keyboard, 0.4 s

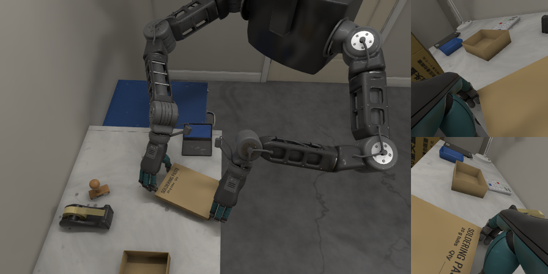R -139 826 478, 11 99 -7, -49 -1 -87, 64, tips 13 7 124, 20 87 125, 4 87 125, -12 87 122. L 43 829 394, -13 99 6, 35 -1 94, 65, tips 13 -7 124, 20 -87 126, 4 -87 125, -12 -87 122. Base. Camera 1764, 0 78 62, 100 0 0

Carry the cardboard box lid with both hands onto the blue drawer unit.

R> d14 r29 w23 e15 thumb 2 -1 0 index 1 0 0 L> a16 r30 s18 e15 x1 thumb 1 0 0
